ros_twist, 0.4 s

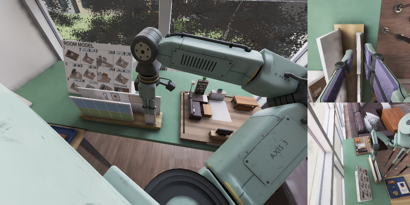R 463 225 146, 0 0 -100, -91 -42 0, 22. Base. Head 34 48. Camera 221 44 514, 55 37 -74, 56 -83 0

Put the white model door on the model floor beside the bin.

twist: {linear: {x: 0.000, y: 0.000, z: -0.001}, angular: {x: 0.00, y: 0.00, z: 0.00}}
gripper: {position: 0.000}
cmd_vel: {linear: {x: 0.000, y: 0.000}, angular: {z: 0.000}}
head: {pan: 0.00, tilt: 0.00}
